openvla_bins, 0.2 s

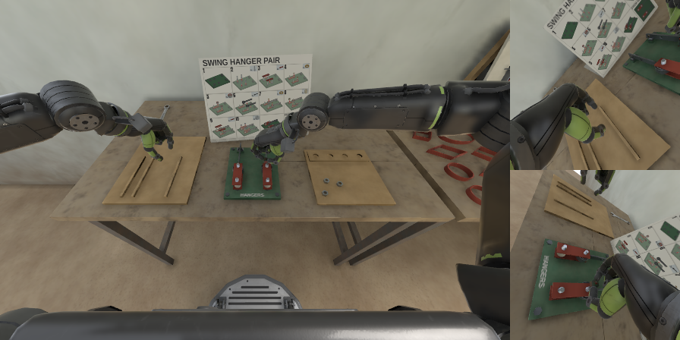R 36 -29 550, 2 64 77, -87 -36 32, 5, tips 18 32 106, 18 60 108, 7 44 64, -10 41 58, -22 41 52. L -267 -56 503, 0 64 76, -26 74 -62, 22, tips 15 -21 124, 15 -72 125, 7 -44 74, -10 -40 66, -21 -39 59. Base. Head 0 50. Camera 463, 0 -64 -77

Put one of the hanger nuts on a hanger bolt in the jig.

103 127 127 128 93 87 0 128 128 128 128 128 128 128 128 128 128 128 128 128 128 128 128 128 128 128 128 128 56 128 128 128 128 128 128 128 128 128 128 128 128 128 128 128 128 128 128 128 128
